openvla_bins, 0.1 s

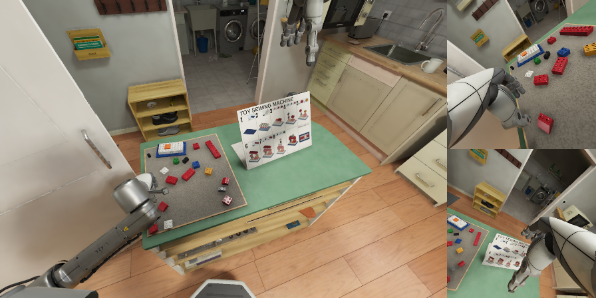R 168 -230 406, 0 67 74, -12 -74 67, 104, tips 9 -10 133, 25 112 135, 6 113 135, -11 113 131. L -282 178 719, -1 65 76, 34 72 -61, 49, tips 13 -19 134, 25 -85 135, 7 -83 135, -11 -44 71. Base. Camera 736, 0 -67 -74

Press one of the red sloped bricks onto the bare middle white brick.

128 128 128 128 128 128 255 128 128 128 128 128 128 128 128 128 128 128 128 130 143 118 128 127 125 126 128 128 128 128 128 128 128 128 128 128 128 128 128 128 128
